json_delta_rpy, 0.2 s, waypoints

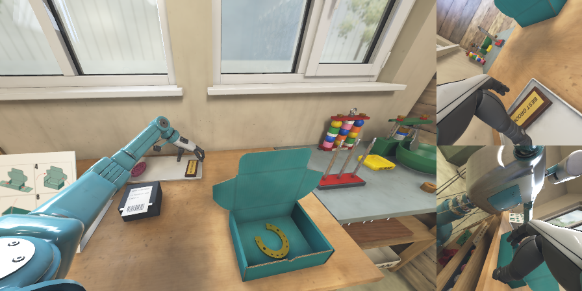R 418 -250 119, 11 49 -86, -57 75 35, 64, tips 15 7 125, 21 87 126, 4 86 126. L 595 483 67, 18 10 -98, -56 83 -2, 96, tips 15 12 123, 21 -104 125, 4 -106 125. Base. Head 32 30. Camera 161 48 495, 73 46 -50, 53 -85 0

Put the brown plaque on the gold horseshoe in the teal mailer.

{"right": {"position": {"x": 0.9, "y": 0.2, "z": -0.1}, "rotation": {"roll": -0.1, "pitch": -0.4, "yaw": -0.8}, "thumb": {"thumb_x": 0.1, "thumb_y": -0.1, "thumb_z": 0.2}, "index": {"index_x": 0.0, "index_y": 0.2, "index_z": 0.0}, "middle": {"middle_x": 0.0, "middle_y": 0.2, "middle_z": 0.0}}, "left": {"position": {"x": 2.8, "y": -0.6, "z": -6.0}, "rotation": {"roll": -0.1, "pitch": 0.5, "yaw": 0.2}, "grip": 0.89, "thumb": {"thumb_x": 0.0, "thumb_y": -11.0, "thumb_z": 1.0}, "index": {"index_x": 0.0, "index_y": 11.0, "index_z": 0.0}, "middle": {"middle_x": 0.0, "middle_y": 11.0, "middle_z": 0.0}}, "base": {"forward": 0.1, "left": -0.3, "turn_left": 0.0}, "head": {"pan": -0.1, "tilt": 0.1}}
